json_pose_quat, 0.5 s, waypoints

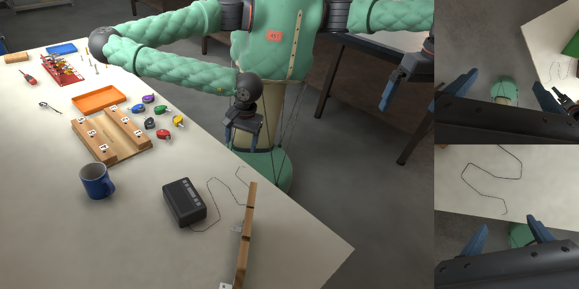R 658 -212 123, 0 0 -100, -46 -89 0, 78. L 813 148 384, 0 0 -100, 0 -100 0, 110. Camera 1373 -327 744, -75 4 -66, 2 100 4
{"right": {"position": [0.658, -0.212, 0.123], "rotation": [0.001, 0.971, -0.239, 0.000], "gripper": 0.078}, "left": {"position": [0.813, 0.148, 0.384], "rotation": [0.001, -1.000, 0.000, 0.001], "gripper": 0.110}}

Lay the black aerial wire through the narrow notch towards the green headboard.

{"right": {"position": [0.658, -0.211, 0.060], "rotation": [-0.001, 0.971, -0.238, -0.001], "gripper": 0.034}, "left": {"rotation": [0.001, -1.000, 0.000, 0.000]}}
